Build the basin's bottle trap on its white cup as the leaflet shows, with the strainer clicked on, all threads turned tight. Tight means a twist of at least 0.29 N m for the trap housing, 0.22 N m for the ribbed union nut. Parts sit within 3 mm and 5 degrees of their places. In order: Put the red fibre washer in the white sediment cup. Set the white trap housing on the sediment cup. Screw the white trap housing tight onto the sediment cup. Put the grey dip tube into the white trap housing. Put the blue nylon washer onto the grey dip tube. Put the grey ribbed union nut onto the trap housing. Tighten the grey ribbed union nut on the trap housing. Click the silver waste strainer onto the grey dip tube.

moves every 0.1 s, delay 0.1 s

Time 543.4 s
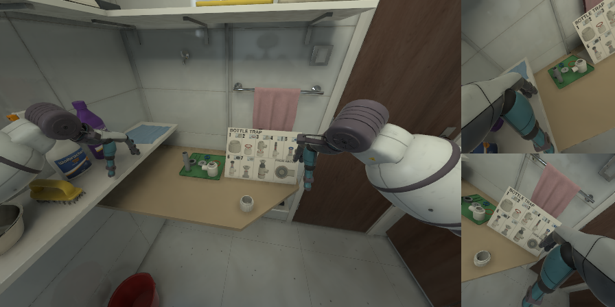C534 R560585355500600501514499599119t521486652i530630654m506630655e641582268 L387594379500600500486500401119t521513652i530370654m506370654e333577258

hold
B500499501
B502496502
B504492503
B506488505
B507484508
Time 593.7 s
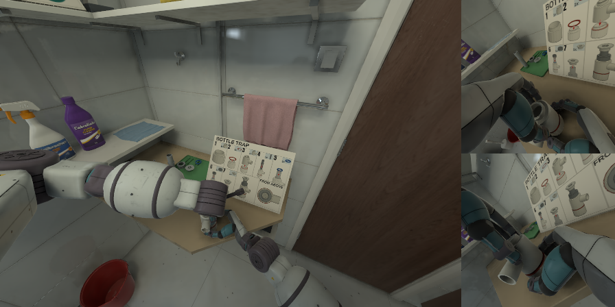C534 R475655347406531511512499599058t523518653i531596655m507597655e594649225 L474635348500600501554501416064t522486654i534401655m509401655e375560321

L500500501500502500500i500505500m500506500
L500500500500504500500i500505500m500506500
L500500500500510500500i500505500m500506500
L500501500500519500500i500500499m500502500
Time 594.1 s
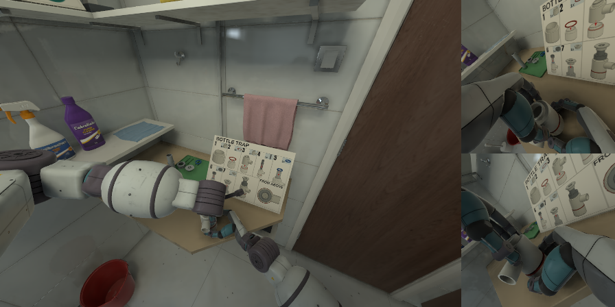C534 R475655347406531511512499599058t523518653i531596655m507597655e594649224 L474635348500600500550500413060t522487654i534406655m509408655e374560321

L500501499500530499500t500493499i500503499m500503498e471485481
L500501498500539499500t500486499i499506499m499506498
L500500498500547499500t500481498i499510499m499509497e460481466
L500500498499550499500
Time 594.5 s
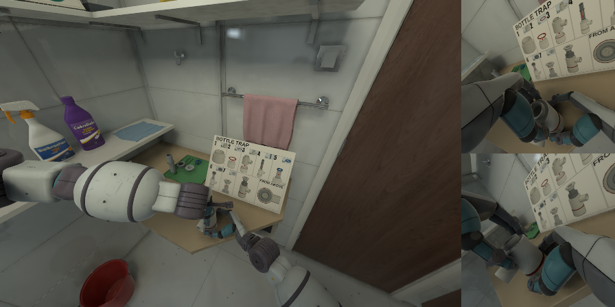C534 R475654347406531512512499599058t523518653i531596655m507597655e593649224 L474634348499600501504501400057t523484653i534405654m509408654e364554314

L500500498499548498500t500485499i499511499e466481466
L499500498499544497500
L499501498499540498500
L499501499499534498500i499512498m500510497e492482491
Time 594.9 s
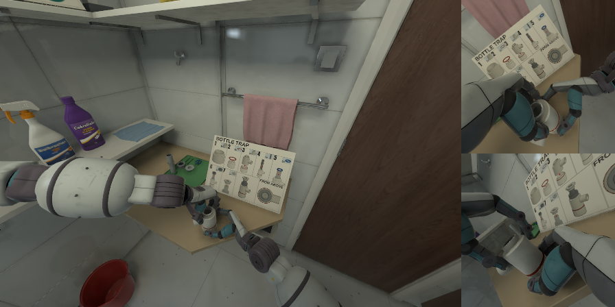C534 R475654347406531512512499599058t522518653i531596655m507597655e594649224 L474634348498600501440500420056t523482654i533405655m508407654e351547302

L499501499499530498500
L499501499499528499500
L499501499499527500500
L499501500498526500500
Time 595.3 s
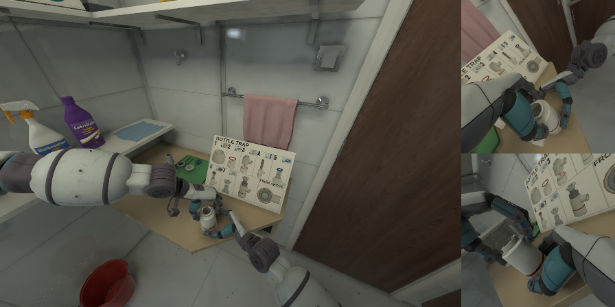C534 R475654347406531512512499599058t522518653i531595655m507597655e593649224 L474634348500600502411500454056t522482654i533405655m508408654e349539300

L499501500498525500500
L499501500499524500500e505504506
L498501500499527500500e503522504
L498501500499531500500e505533505
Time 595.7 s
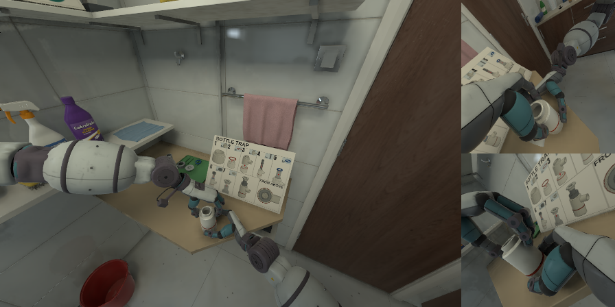C534 R475654347406531512512499599058t522518653i531595655m507597655e593649224 L474635348500600502401500490056t522483654i533405655m508408654e352537303

L498501500499533500500
L498501500499539501500
Rt500537491i499478495m499488497 L499501500499546502500
L499501501499551502500
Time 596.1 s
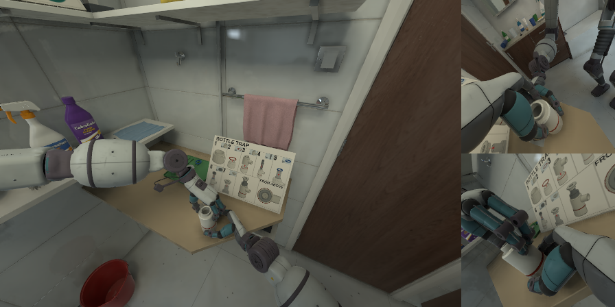C534 R475654347406531512512499599058t522518653i531596655m507597655e593649225 L474635348501600501409500542056t521483654i533405654m508408654e356547308

L498501501499552502500e541504535
L498501502500552502500
L498501502500552502500e544497532
L498501502500553502500
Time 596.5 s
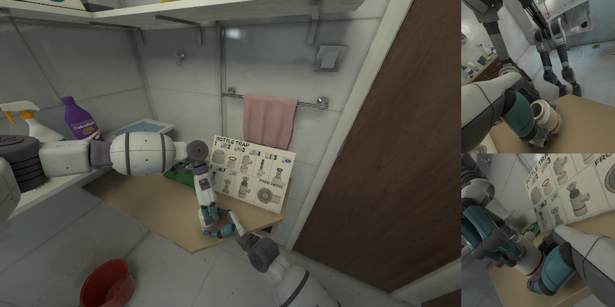C534 R475654347406531511512499599058t524518653i531596655m507597654e593649225 L474635348502600501464500593056t521483654i533406654m508408654e372550321

L498501502500553503500e544486527
L498501502501552503500e542482524
L498501502501552503500
L498501502500552502500e529490514
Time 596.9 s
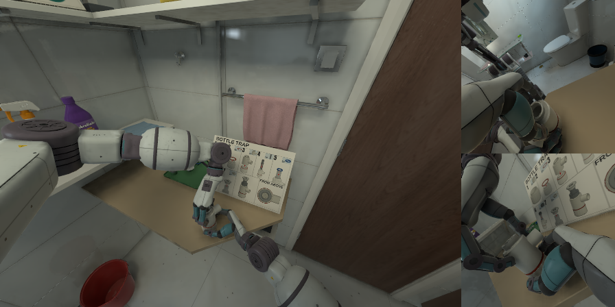C534 R475654347406531511512500599058t525519653i531597655m507597654e593649225 L474635348502600500539499592056t520483654i533406654m508408654e389546331

L498501502500552502500t504484498m501508499
L499501502501545502500e521479509
L499501501501535502500e518471507
Rt496536491i499476495 L498501502501522502500
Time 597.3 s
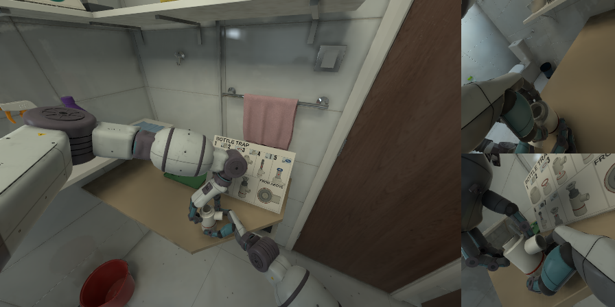C534 R475654347406531511512500599058t525519653i531597655m506597654e593649225 L474635348501600500589499545056t520485653i533407654m509409654e398541336

hold
L498501502500501501500t505482498i499508499
hold
L500501501500500500500
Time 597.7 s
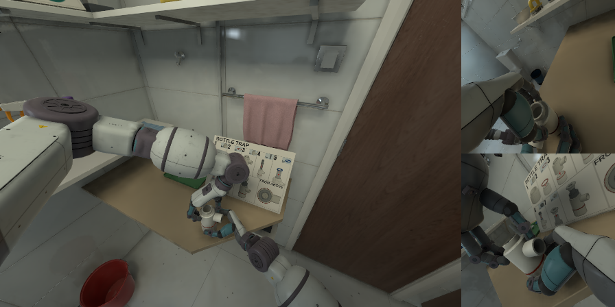C534 R475654347406531511512500599058t525519653i531597655m506597654e593649225 L474635348501600500595499532056t520485653i533408654m509410654e401536337

hold
Rt495536491
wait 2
L499500502500499501500t503490499i500504499m500504499
L498499502500497501500t500499500i500501500m500501500
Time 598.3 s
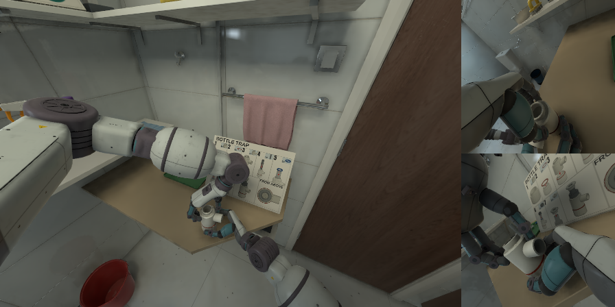C534 R475654347406531511512500599058t524519653i531597655m506598654e593649225 L474635348501600500595499532056t521485653i533408655m509409654e401536337

L498493502500488501500t500501500i500499500m500499500
L499487502500477501500
L500489502500466500500t502499500i500498500m500499500e492502497
L500496501500457500500t501499500i500498500m500499500e487506495
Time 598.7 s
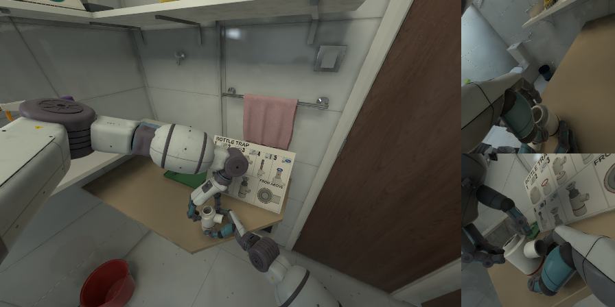C534 R475654347406531511512500599058t522519653i531596655m507598654e594649225 L474631348500600501585500553060t520488653i533407655m509408655e400536336

L500500501500451500500t500504500i500495500m500496500e480510492
L501500501500447499500t501504500i500492500m500489499
L500501500499446499500t501501500m500488499e467510484
L500500500499446499500t501498500m500492500
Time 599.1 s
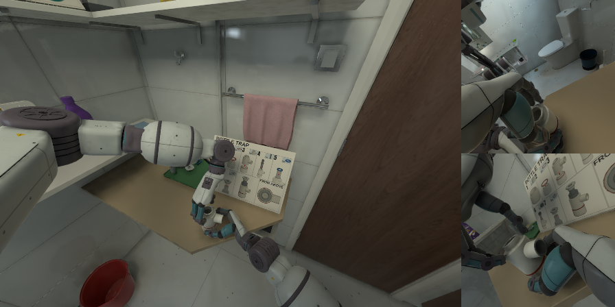C534 R475654347406531511512499599058t522519653i531596655m507598654e594649224 L474631348499600501519499598072t521490653i533399655m509397654e388540331

L500500500499445499500t500497500m500499500e457505475
L500501500499445498500m500502500
L500500500500445498500e454501468
L500500499500446498500t500499500
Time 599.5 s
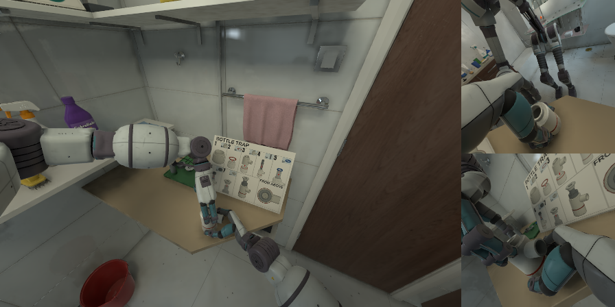C534 R475655347406531511512499599058t522519653i531596655m507598654e594649224 L474631348499600501451499587070t521488653i533398655m509396654e375542324

L501499500500447498500e457496464
L501499500500450498500
L501499500500457498500e470491471
L501500499500464498500
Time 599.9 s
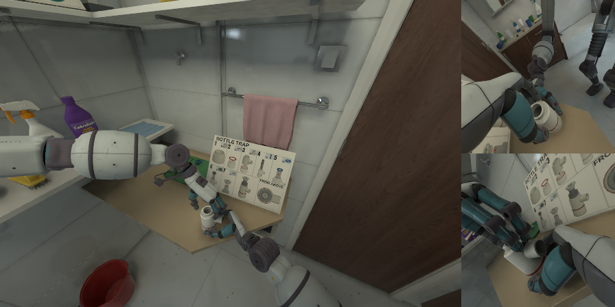C534 R475654347406531511512499599058t522519653i531596655m507598654e594649225 L473631348498600500403498524069t521487653i533398655m509397654e356539308

L501499500500468498500e485488483
L500500500500470498500
L501499499500472499500e490495488
L501500498500473499500e489509487
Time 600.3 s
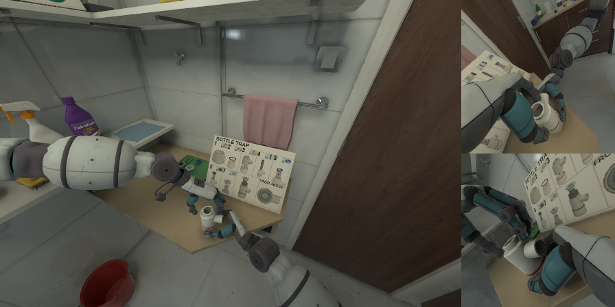C534 R475655347405531511512499599058t522519653i531596655m506598654e594649225 L473631348499600500401499485069t521487653i533398655m509397654e352535304

L501500499501474499500e488520486
L501501500501473499500e490528487
L501500500500471500500e493529490
L500500501500468500500
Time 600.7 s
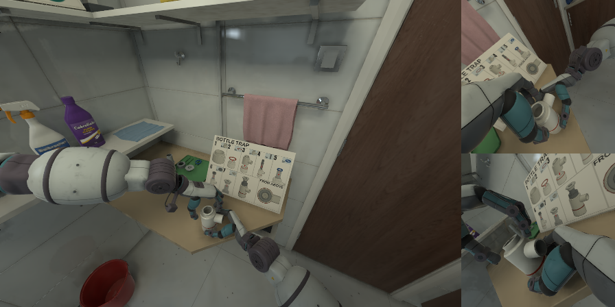C534 R475654347406531511512499599058t522519653i531596655m507598654e594649225 L474631348500600500415500448069t521487653i533398655m509397654e348542299

L500501501501467500500
L501501501501464500500
L501500501501459500500e516515518
L501500501501457501500
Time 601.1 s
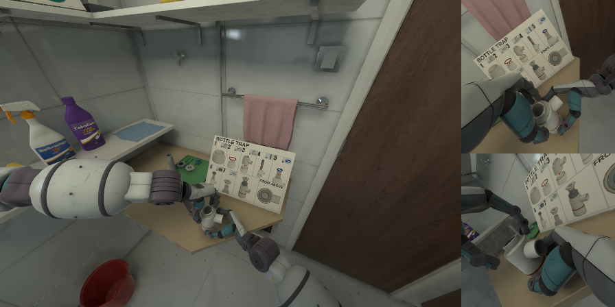C534 R475655347406531511512499599058t522519653i531596655m507598654e594649225 L473631348500600499459500409069t521487653i533398655m509397654e350552301

L501500501501456501500
L500504501500457501500e536518533
L500511501500464502500e535516531
L501514500500474502500e530510525
